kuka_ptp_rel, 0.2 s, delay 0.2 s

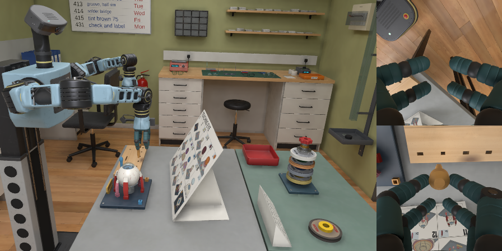R joints 104 30 -108 96 101 -77 -27, 478 -88 126, 0 2 -100, -2 100 2, 22, tips 19 -19 131, 19 19 131, -19 12 129, -19 -13 129. L joints 138 93 -123 131 -82 103 90, 335 343 202, 0 0 -100, 64 77 0, 20, tips 19 18 109, 19 -18 109, -19 -18 109, -19 18 109. Torso joints 727. Base. Camera 684 -1223 638, -1 94 -34, 100 3 3

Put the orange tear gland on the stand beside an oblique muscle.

R: PTP_REL {A1 -0.85, A2 2.52, A3 -1.22, A4 -3.45, A5 -0.06, A6 0.86, A7 -6.03}
R: GRIP(7.3)
R: SET_thumb({thumb_x 0.0, thumb_y 2.2, thumb_z -0.5})
R: SET_index({index_x 0.0, index_y -2.7, index_z -0.9})
R: SET_middle({middle_x 0.0, middle_y -3.0, middle_z -0.7})
R: SET_ring({ring_x 0.0, ring_y 2.5, ring_z -1.0})
L: PTP_REL {A1 -0.08, A2 0.06, A3 -0.08, A4 0.04, A5 -0.13, A6 -0.09, A7 -0.02}
L: GRIP(20.0)
SET_torso({t1 0.8})
